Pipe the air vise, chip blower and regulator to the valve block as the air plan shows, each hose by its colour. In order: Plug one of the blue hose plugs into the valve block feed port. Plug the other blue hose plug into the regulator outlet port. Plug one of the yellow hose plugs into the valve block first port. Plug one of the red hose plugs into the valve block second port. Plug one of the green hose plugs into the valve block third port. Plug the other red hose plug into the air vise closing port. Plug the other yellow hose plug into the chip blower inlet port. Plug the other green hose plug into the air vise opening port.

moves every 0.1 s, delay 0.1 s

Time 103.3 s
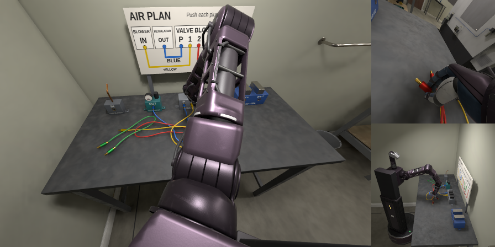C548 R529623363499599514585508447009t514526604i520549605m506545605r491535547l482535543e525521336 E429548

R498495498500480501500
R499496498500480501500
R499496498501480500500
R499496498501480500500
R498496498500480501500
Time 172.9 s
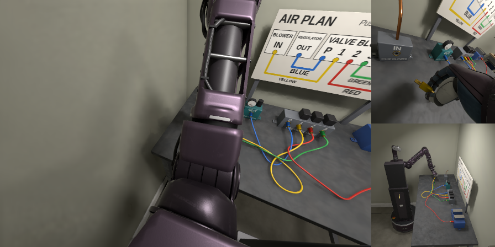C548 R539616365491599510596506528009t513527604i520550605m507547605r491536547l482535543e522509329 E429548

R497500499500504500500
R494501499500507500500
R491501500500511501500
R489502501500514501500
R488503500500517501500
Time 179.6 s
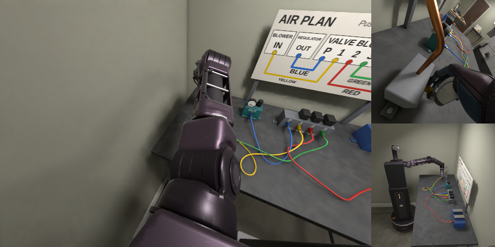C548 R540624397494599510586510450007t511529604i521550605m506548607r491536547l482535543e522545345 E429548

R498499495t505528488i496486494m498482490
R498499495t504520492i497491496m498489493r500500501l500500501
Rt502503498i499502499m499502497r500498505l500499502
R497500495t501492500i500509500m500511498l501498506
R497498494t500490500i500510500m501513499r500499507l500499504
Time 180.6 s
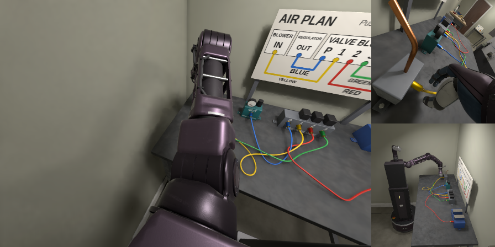C548 R537618391498598518588510454030t513518604i520561605m506561606r491534555l482533549e517530341 E429548

R492490482515497493500l500500501
R492490482516496493500l500500501e470475488
R493490483515496493500
R493491484514497494500
R493493485513497495500
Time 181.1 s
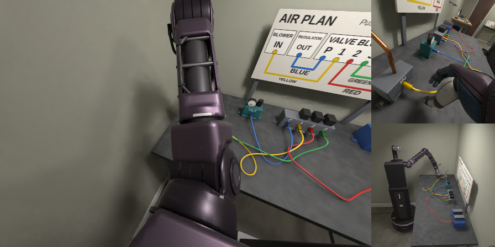C548 R534613384507590543592511463029t512519605i520560605m505560605r491534555l482533550e500517335 E429548

R494495488510498496500
R496496491507499497500e475502495
hold
R500499498
R500499499500500500500
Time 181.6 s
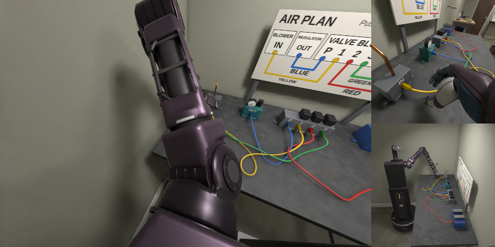C548 R532612380510584553593510466029t512519605i520560605m505560605r491534555l482533550e488517333 E429548

hold
hold
hold
R500500499
B494501504
B483504510
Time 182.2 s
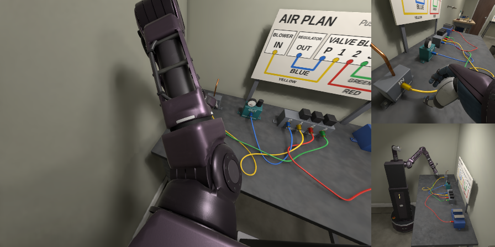C548 R532612380510584553593510466029t512519605i520560605m505560605r491534555l482533550e488517332 E429548

B469507517
B457509523
B448510529
B440511533
B436512536
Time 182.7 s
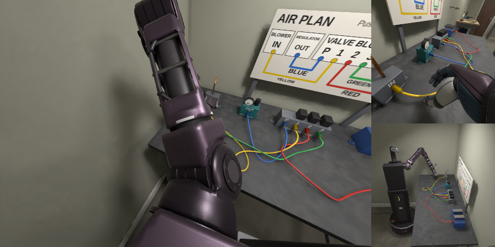C548 R532612380510584553593510466029t512519605i520560605m505560605r491534555l482533550e488517332 E429548

B433512537
B434512537
B439512534
B445511531
B454509525
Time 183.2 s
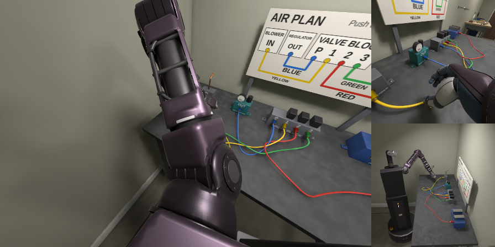C548 R532612381510584553593511466029t512519605i520560605m505560605r491534555l482533550e487518333 E429548

B463507520
B476505513
hold
hold
hold
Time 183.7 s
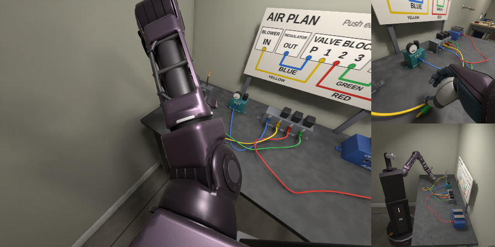C548 R531612381510584553593510466029t512519605i520560605m505560605r491534555l482533550e487518333 E429548

hold
hold
hold
hold
hold
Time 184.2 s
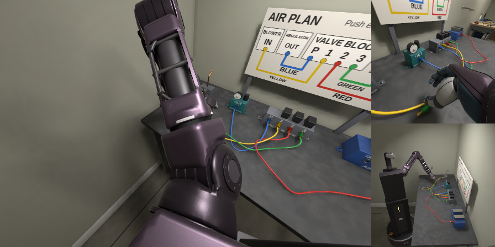C548 R532612380510584553593510466029t512519605i520560605m505560605r491534555l482533550e488517333 E429548

hold
R501499499
R503497498499498500500
R506494498497496499500e513493500
R509491498496494498500e522489499
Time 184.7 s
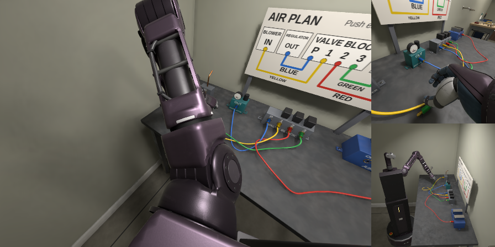C548 R533611380509585552594510467029t512519605i520560605m505560605r491534555l482533550e490516332 E429548

R513490498495492498500e529488499
R516491497494489498500e534487498
R517493495493487498500e539488497
R517496494492485497500e544490496
R516499494492483497500e548494495
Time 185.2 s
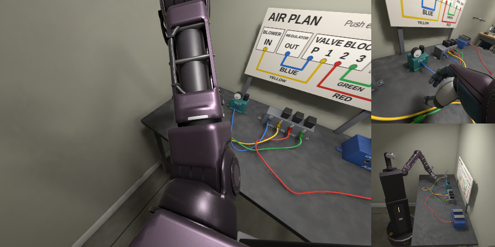C548 R540607379504590544599504484029t512519605i520560605m505560605r491534555l482533550e507509330 E429548

R513503495493481498500e550498495
R509508495494479498500e550503494
R503512495495478499500e548508495
R497514496497478499500e546513495
R492515498499478499500e542516496
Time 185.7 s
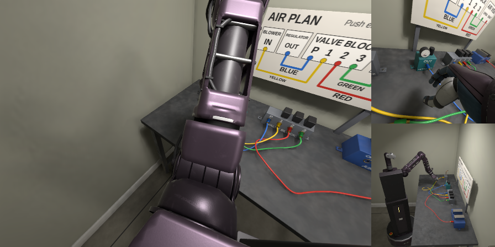C548 R544611377493594533598501519029t512519605i520560605m505560605r491534555l482533550e532511327 E429548

R487515499500479500500e536519497
R484513500501480500500e530519497
R482511500502483501500e525518498
R482508501503486501500e521517498
R485506500502489501500e514513499
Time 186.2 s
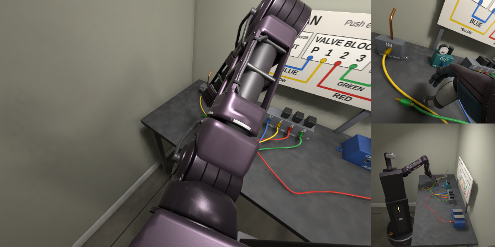C548 R537617377482594530586500551029t512519605i520560605m505560605r491534555l482533550e547520326 E429548

R489504500502492500500e509509500
R494501500
hold
hold
hold
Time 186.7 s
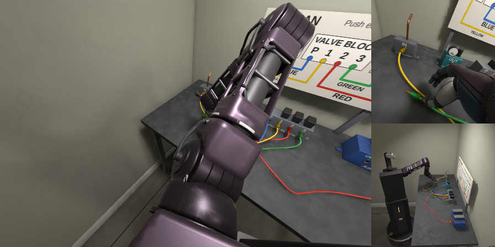C548 R533619377479593530581499559029t512519605i520560605m505560605r491534555l482533550e549522326 E429548

R499507499
R499513499
R499512499
hold
R499500499
hold
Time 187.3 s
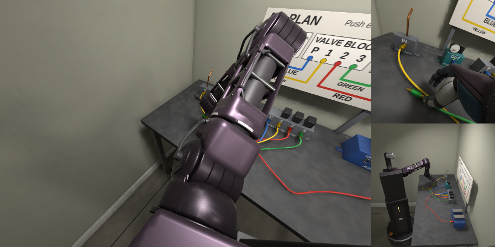C548 R533623377479593530581499559029t512519605i520560605m505560605r491534555l482533550e549525327 E429548

hold
hold
R491501508497499498500
R483502517494499496500
R474504526491499493500
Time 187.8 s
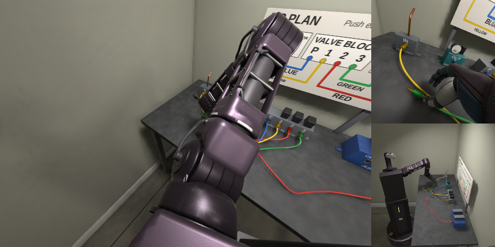C548 R530623380481595526580499559029t512519605i520560605m505560605r491534555l482533550e546526330 E429548

R471505530490500492500
R474508526490500493500
R481509518493500495500
R489512509496499497500
R495514503
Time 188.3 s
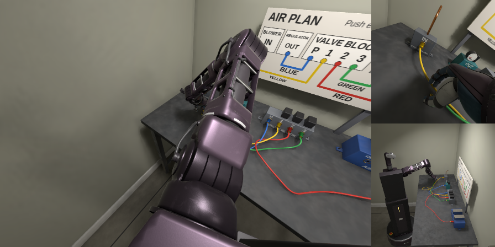C548 R520629391492599512580500560029t512519605i520560605m505560605r491534555l482533550e538536338 E429548

R499515500
R501514498
R507509495
R513503492
R515499487
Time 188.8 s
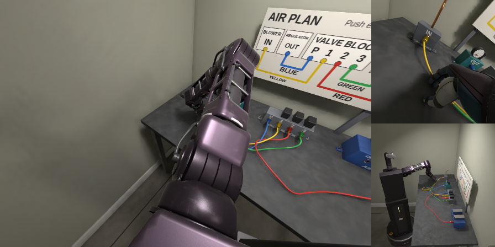C548 R523634390492599512580499560029t512519605i520560605m505560605r491534555l482533550e537538339 E429548

R515499483
R513500482m500500501
R511500483
R509500486
R507500490
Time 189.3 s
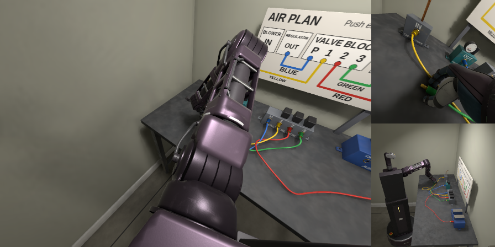C548 R529634382492599512580499560029t512519605i520560605m506559605r491534555l482533550e539533337 E429548

Rm499501500
hold
hold
hold
hold
R501500498500495500500m500501500
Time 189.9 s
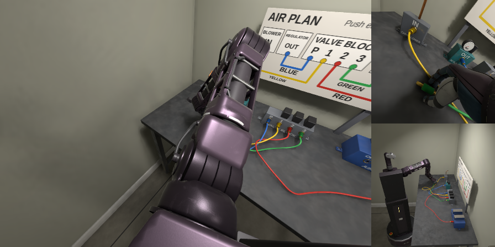C548 R530634381492599512580499560029t512519605i520560605m505560605r491534555l482533550e539533336 E429548

R502500497500491500500t500506499i500496500m500496500
R502500497500492500500
Ri500496500m500496500
Rt500504500i500496500m500496500
Ri500496500m500496500
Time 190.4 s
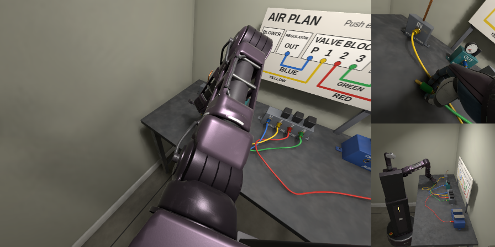C548 R531634380490599511574499567019t513524604i520556605m505555605r491534555l482533550e539532336 E429548

Ri500496500m500496500
Rt500503500i500496500m500496500
Rt500504500i500496500m500496500
Rt500499500i500501500m500496500
Ri500501500m500496500
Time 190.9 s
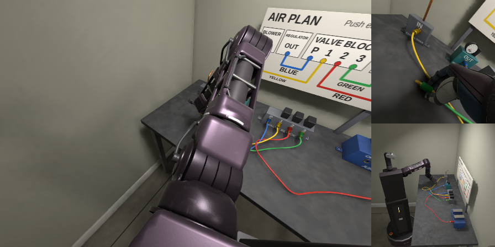C548 R531634380490599511574499567012t512526605i520552606m505550605r491534555l482533550e539532336 E429548

Rt500501500i499499500m500500501
Rt501509498i499495499m500498499
Rt501516496i499491498m500496498r500500497l501500498
Rt502520493i499490497m499493496
hold
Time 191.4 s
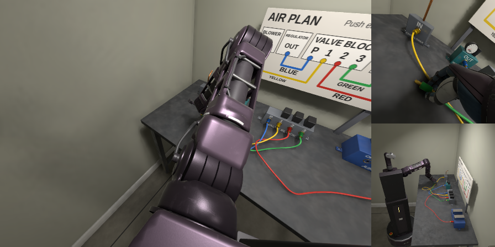C548 R531634380490599511574500567009t512528604i520551606m505548605r491534553l482533548e539532336 E429548

Ri498490496r500500498l501500498
Rm500493497r500500498
Rr500500498l500500498
hold
Ri498490497r500500498l500500498
R499494500
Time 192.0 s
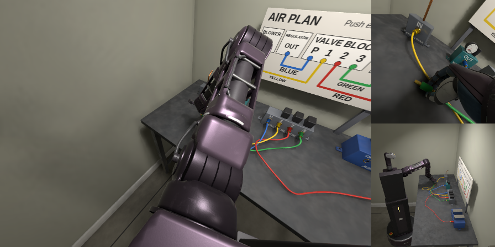C548 R531634380490599511574500567009t512529604i520551605m505548605r491534551l482533545e539532336 E429548

R499484500
R499473499r500501498l500501499
R500464499
R500464499e503474484
R500470500
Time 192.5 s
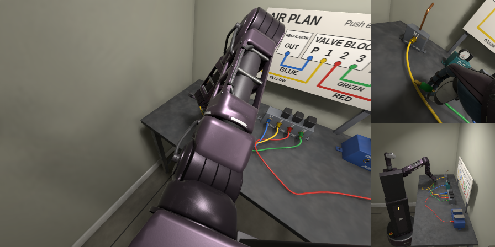C548 R531620380490599512574499567009t512529604i520551606m505548605r492535548l482534544e540521330 E429548

R499481500
R499491500
hold
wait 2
R499499499 B500500498
B500500492
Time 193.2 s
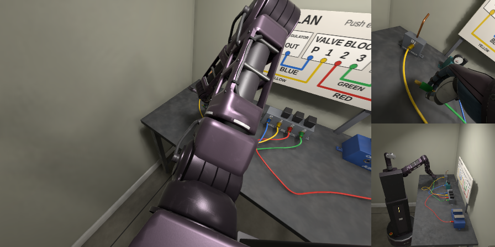C548 R531616380490599511574499567009t512529604i520551606m505548605r492535548l482534544e540517328 E429548

B500500482
B500500472
B499500462
B499500453
B499500445
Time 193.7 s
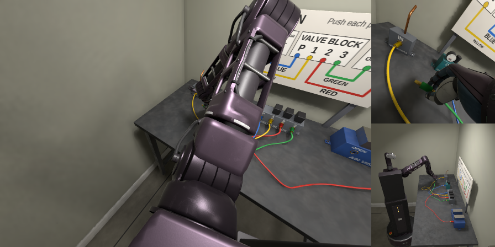C548 R531615380491599511574499567009t512529604i520551606m505548605r492535548l482534544e542517327 E429548

B499500437
B499500432
B499500426
B499499422
B499499417
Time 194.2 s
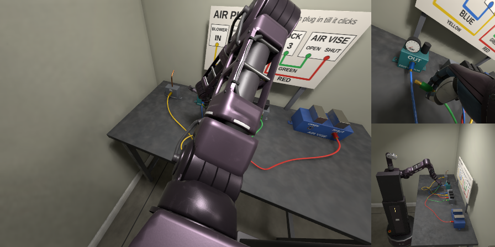C548 R531615380490599511574500567009t512529604i520551606m505548605r492535548l482534544e543517327 E429548

B499500415
B499500415
B498500415
B498500415
B499500418
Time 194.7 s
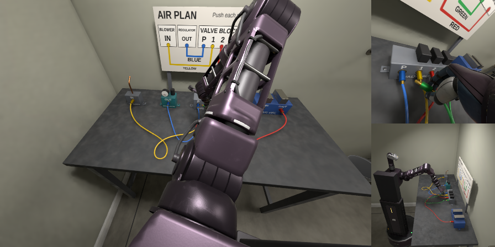C548 R531615380490599511574500567009t512529604i520551606m505548605r492535548l482534544e544517327 E429548

B499500422
B499500426
B499500431
B499500439
B499500447
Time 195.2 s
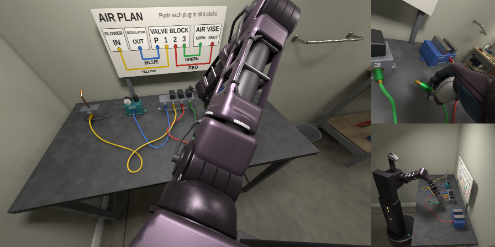C548 R531615380490599511574500567009t513529604i520552606m505548605r492535548l482534544e542517327 E429548

B499500455
B500500464
B500500474
B500500483
hold
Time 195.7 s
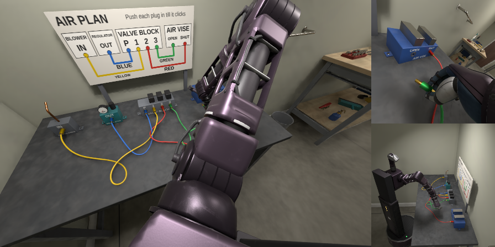C548 R531615380490599511574500567009t513528604i520552606m505548605r492535548l482534544e541517328 E429548

hold
hold
hold
hold
R503500499499504501500
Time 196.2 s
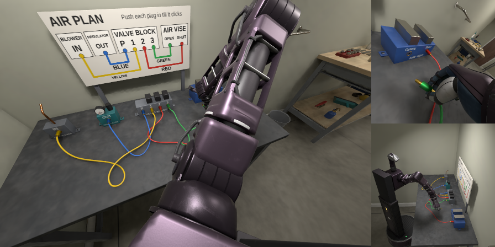C548 R531615380490599511574500567009t513528604i520552606m505548605r492535548l482534544e540517328 E429548

R507501500499508501500
R511503501498513502500
R513504501498516503500
R515504501497519503500
R516505502497519503500
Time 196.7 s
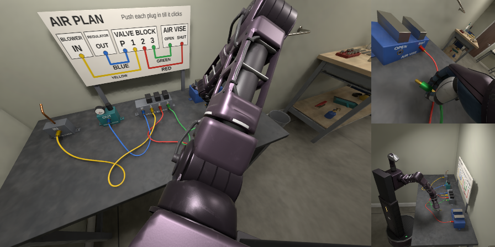C548 R537617381489599510587505548009t513528604i520552606m505548605r492535548l482534544e540519329 E429548

R513508506498518503500
R509511512499516503500
R501514520499510502500
R493514526
R489509526500501500500
